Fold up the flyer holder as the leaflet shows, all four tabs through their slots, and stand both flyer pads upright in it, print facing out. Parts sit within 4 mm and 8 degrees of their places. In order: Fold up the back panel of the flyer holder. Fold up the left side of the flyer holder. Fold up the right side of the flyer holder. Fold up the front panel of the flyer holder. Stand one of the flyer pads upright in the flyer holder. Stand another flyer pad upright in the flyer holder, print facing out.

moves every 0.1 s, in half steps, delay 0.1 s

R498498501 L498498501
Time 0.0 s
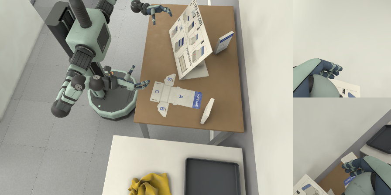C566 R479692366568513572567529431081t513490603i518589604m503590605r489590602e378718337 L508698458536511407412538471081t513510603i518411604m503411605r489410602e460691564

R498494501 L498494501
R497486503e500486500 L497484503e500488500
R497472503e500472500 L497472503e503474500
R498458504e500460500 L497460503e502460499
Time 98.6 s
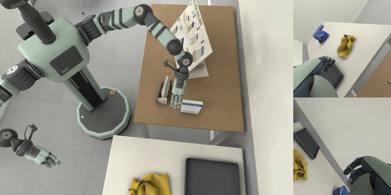C566 R393700272532588466585457470028t513512591i513568591m505537562r492534555e291683310 L521723353499600501521499598081t512532589i518390589m503389591r489389588e485662429

L516500500500464500500
L517500498500464500500
L518502500502462499500
L518500500500462497500
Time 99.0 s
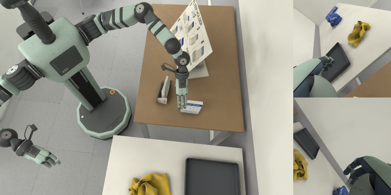C566 R393700272532588466585457470028t513512591i513568591m505537562r492534555e291683310 L525724352499600501494499600081t512532589i518390589m503389591r489389588e486663432

L517500498499464498500
L516500500499464498500
L516502500502464499500
L517500498502464499500
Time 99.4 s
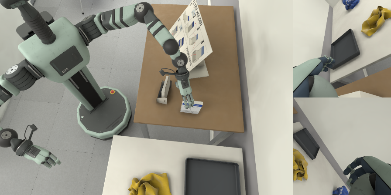C566 R393700272532588466585457470028t513512591i513568591m505537562r492534555e291683310 L529724351500600501466499594081t512532589i518390589m503389591r489389588e486663432

L517500498500464497500
L516500500500464497500e500508482
L516502500500462500500
L518502500500462500500
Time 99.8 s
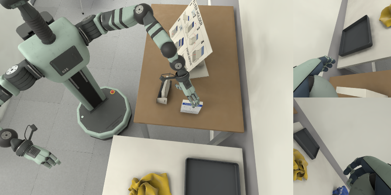C566 R393700272532588466585457470028t513512591i513568591m505537562r492534555e291683310 L533724351500600502442499581081t512532589i518390589m503389591r489389588e486663429

L518500500500464497500
L516500500500464497500
L516500500502462499500
L518500500502462499500
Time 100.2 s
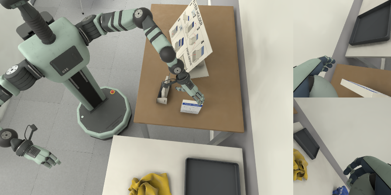C566 R393700272532588466585457470028t513512591i513568591m505537562r492534555e291683310 L537725350500600502422499562081t512532589i518390589m503389591r489389588e484663423

L518502500500464497500
L516508500499466498500
L513512499499468498500
L510524502502476499500
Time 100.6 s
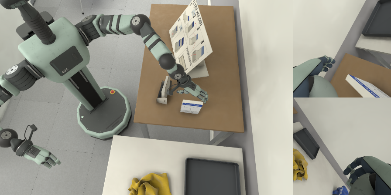C566 R393700272532588466585457470028t513512591i513568591m505537562r492534555e291683310 L541726349500600502408499539081t512532589i518390589m503389591r489389588e482664414

L505534503502486499500
L503534503500494500500
L501524504
L498514504
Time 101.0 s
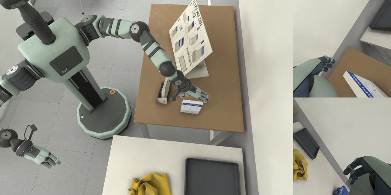C566 R393700271532588466585457470028t513512591i513568591m505537562r492534555e291683310 L543732349500600503404499527081t512532589i518390589m503389591r489389588e481668409

hold
hold
hold
hold
hold
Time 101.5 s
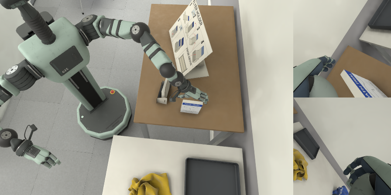C566 R393700272532588466585457470028t513512591i513568591m505537562r492534555e291683310 L543734349500600503404499527081t512532589i518390589m503389591r489389588e481669409

L500498503
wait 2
L498504501
L498508501
L498516501
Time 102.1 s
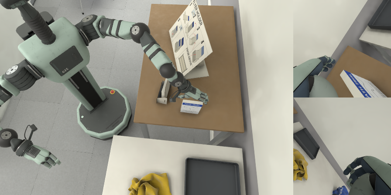C566 R393700272532588466585457470028t513512591i513568591m505537562r492534555e291683310 L543735349500600503404499527081t512532589i518390589m503389591r489389588e481669408

L498522501
L498528501
L498528501499500498500
L500526503
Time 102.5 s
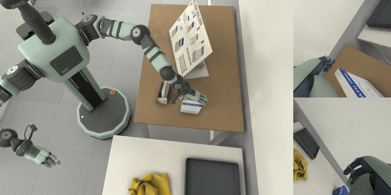C566 R393700272532588466585457470028t513512591i513568591m505537562r492534555e291683310 L543740348500600503404500527081t512532589i518390589m503389591r489389588e481672408

L500522503
L500514503
L498508504
L498504504
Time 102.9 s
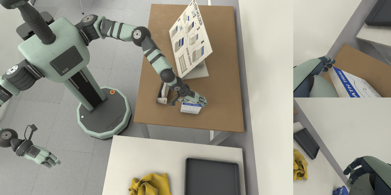C566 R393700272532588466585457470028t513512591i513568591m505537562r492534555e291683310 L543744348501600502404500527081t512532589i518390589m503389591r489389588e482674407

hold
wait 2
Lt501497503i500504503m500504503r500503503
Lt501493506i500507506m500507506r500507506
Lt500490508i500510508m500510508r500510508
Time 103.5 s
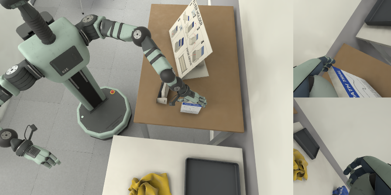C566 R393700272532588466585457470028t513512591i513568591m505537562r492534555e291683310 L543745348501600502404500527081t512531590i518390590m503390591r489390588e482675408

L497496503t500490507i500511508m500511508r500511508
Lt500493505i500512508m500505503r500511507
Lt500501500i500512507m500499498r500504503
L498502504501500502500t500506495m500502500r500501500
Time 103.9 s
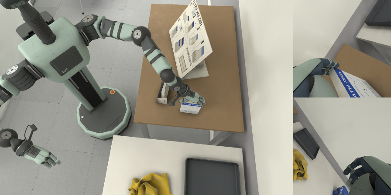C566 R393700272532588466585457470028t513512591i513568591m505537562r492534555e291683310 L543744348501600502404500527081t513522598i518402599m504398599r489401597e482674408

Lt500501498i500501499m500506502r501501500
Lt500495501i499501499m500508504r501502501
Lt500492504m500507504r501501500
Lt500493503i500502501m500506503r500501500
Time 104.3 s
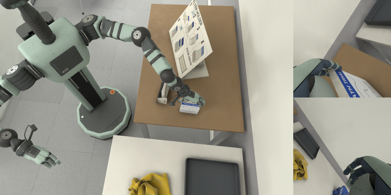C566 R393700272532588466585457470028t513512591i513568591m505537562r492534555e291683310 L543744348500600503404499527081t513523596i518409602m504401599r489403598e482674407

Lt500494503i500504502m500506503r500501501
Lt500493503i500506503m500508503r500501500
Lt500493503i499506502m500509503
Lt499490503i499508503m500514504r500502501
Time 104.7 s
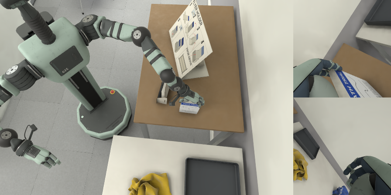C566 R393700272532588466585457470028t513512591i513568591m505537562r492534555e291683310 L543744348501600503404500527081t513516599i518412604m503402601r489404599e482674407

L500500503t499488504m500516505r500501501
Lt498487504i500506502r501502501
Lt498486503m501518504r501504502
Lt498485504r501505502
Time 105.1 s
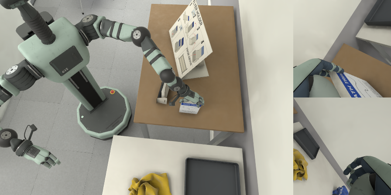C566 R393700272532588466585457470028t513512591i513568591m505537562r492534555e291683310 L543744348501600503404500527081t514515601i518419606m503402602r489404599e482674407

Lt497485503m501519503
Lt497485503i499502501m501519504r502504501
L500498503
L500490503
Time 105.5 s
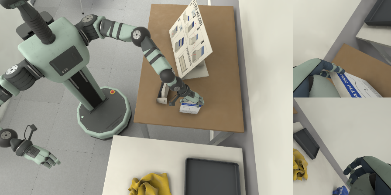C566 R393700272532588466585457470028t513512591i513568591m505537562r492534555e291683310 L542744348501600503404500527081t514512602i518420607m503400602r489408601e482674407

L500472503
L498452504t497486503r501508502
L486432505499506498500
L473420505500512500500
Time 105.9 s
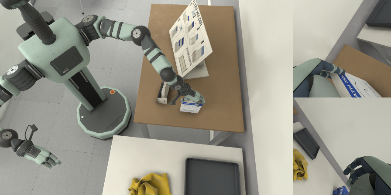C566 R393700271532588466585457470028t513512591i513568591m505537562r492534555e291683310 L543739348500600503404499527081t513512602i518422607m503400602r489410601e481671407

L457418506500522500500e503456543
L444424506500530500500m502521504r501500500
L437428507498536501500
L432430507498538501500
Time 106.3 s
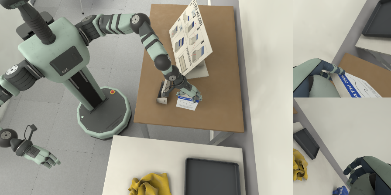C566 R393700272532588466585457470028t513512591i513568591m505537562r492534555e291683310 L534723349501600503409500541081t513512602i518422607m503400602r489415602e482661417

L429428507500538500500m502520504
L430430505500538500500
L433438506500538500500
L437452507500536500500
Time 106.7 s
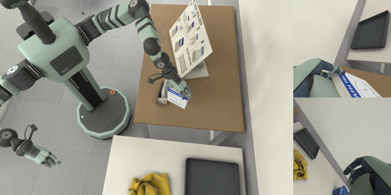C566 R393700272532588466585457470028t513512591i513568591m505537562r492534555e291683310 L520708349502600502424501565081t513512602i518422607m503399602r489415602e481653429

L443470508500536500500
L446484505500538500500
L449492505500538500500
L451496505500538500500
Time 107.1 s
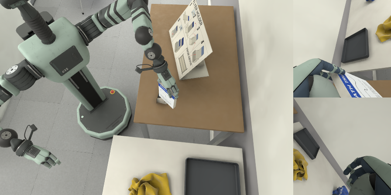C566 R393700272532588466585457470028t513512591i513568591m505537562r492534555e291683310 L507701350503600501445501584081t513512602i518422607m503399602r489415602e480650436

L450498504500538500500
L449498505500538500500
L451500508500538500500t498487502i498500500m501521504r501501500e506514516
L459502514500536500500
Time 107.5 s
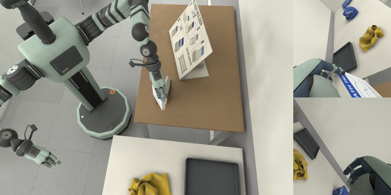C566 R393700272532588466585457470028t513512591i513568591m505537562r492534555e291683310 L496701351504600500471501596081t513512602i518422607m503399602r489415602e481651441

L475512530500536500500
L491520548500536500500
L510530566502534499500
L522534577502534499500
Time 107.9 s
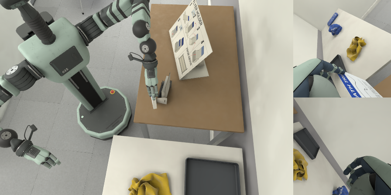C566 R393700271532588466585457470028t513512591i513568591m505537562r492534555e292683310 L490704356505600499498501600081t513511602i518421607m503399602r489415602e483656448

L524538582502536499500
L523538581500536500500
L523536575502534499500
L520532568502530499500t498489502m502522504r500502501
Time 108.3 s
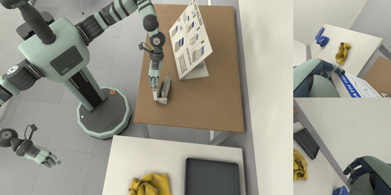C566 R393700272532588466585457470028t513512591i513568591m505537562r492534555e292683310 L495712373505600498525500597081t513511602i518422607m503399602r489415602e483664461

L514524552502522499500
L508514533502514499500m502523504r501501500
L503504516
L500498506500502500500
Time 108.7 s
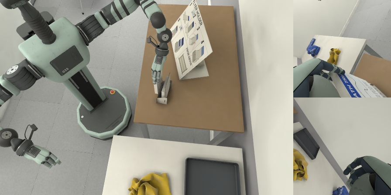C566 R393700272532588466585457470028t513512591i513568591m505537562r492534555e292683310 L499718384506600498541499591081t513511602i518422607m503399602r489416603e482668467

hold
hold
L502498499
L503498497
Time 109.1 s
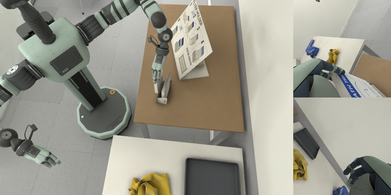C566 R393700272532588466585457470028t513512591i513568591m505537562r492534555e292683310 L499718384506600498542499591081t513511602i518422607m503399602r489416602e482668467

L508500493499498498500
L512502492
L512508492497498497500
L509514495
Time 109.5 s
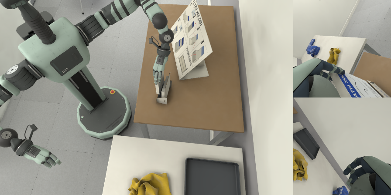C566 R393700272532588466585457470028t513512591i513568591m505537562r492534555e292683310 L501719383506600498541500591081t513512602i518422607m503399602r489416602e483667465

L504520499
L502526499
L500530500
L497530503
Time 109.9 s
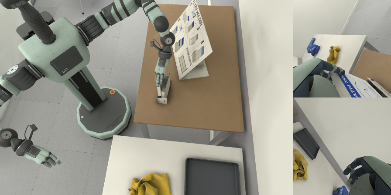C566 R393700272532588466585457470028t513512591i513568591m505537562r492534555e292683310 L503723382507600497540500591081t513512602i518422607m503399602r489416602e483669465

L497530503i498500500m503524504r500501500
L497530503
L497528503
L494524502499498498500
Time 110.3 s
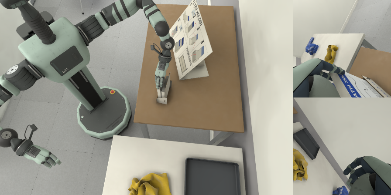C566 R393700272532588466585457470028t513512591i513568591m505537562r492534555e292683310 L503731382507600497540500591081t513512602i518422607m503399602r489416602e484671465

L494518502
L497510503
hold
L498498501
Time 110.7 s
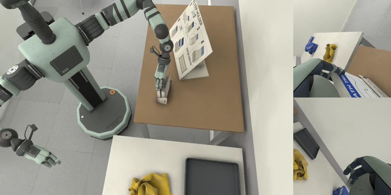C566 R393700272532588466585457470028t513512591i513568591m505537562r492534555e292683310 L502735382508600496540500592081t513512602i518422607m503399602r489417602e484673466

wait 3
L497498503
L497502503
L498506501
L498510501e505512496
